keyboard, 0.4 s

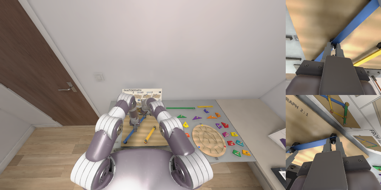R 21 909 530, 0 100 1, 63 0 78, 18. L -71 909 399, 0 100 1, 100 0 -9, 18. Base. Camera 955, 0 74 67, 100 0 0

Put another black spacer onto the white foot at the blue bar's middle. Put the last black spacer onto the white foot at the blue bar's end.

R> f2 z14 L> f2 z14
